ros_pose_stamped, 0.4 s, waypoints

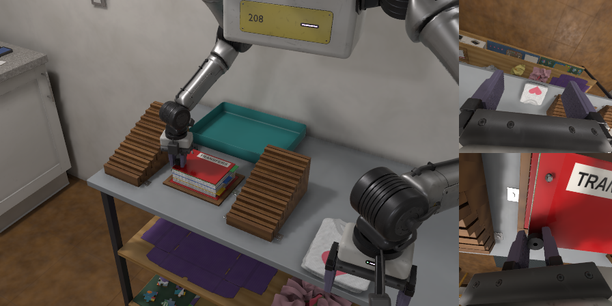R -3 -355 82, 0 0 -100, -23 97 0, 24. L 536 289 387, 0 0 -100, 0 -100 0, 94. Base. Camera 1016 275 943, -75 -33 -57, -40 92 0
right_pose: {position: {x: -0.0026, y: -0.3545, z: 0.0822}, orientation: {x: -0.115, y: 0.993, z: -0.001, w: 0.001}}
right_gripper: {position: 0.0241}
left_pose: {position: {x: 0.5361, y: 0.2894, z: 0.3870}, orientation: {x: -1.000, y: 0.000, z: 0.000, w: 0.000}}
left_gripper: {position: 0.0940}
base: {forward: 0.0000, left: 0.0000, turn_left: 0.000}

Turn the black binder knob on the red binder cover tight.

right_pose: {position: {x: -0.0030, y: -0.3536, z: 0.0822}, orientation: {x: -0.121, y: 0.993, z: 0.000, w: 0.000}}
right_gripper: {position: 0.0391}
left_pose: {position: {x: 0.5358, y: 0.2894, z: 0.3867}, orientation: {x: -1.000, y: 0.000, z: 0.000, w: 0.000}}
base: {forward: 0.0000, left: 0.0001, turn_left: 0.000}
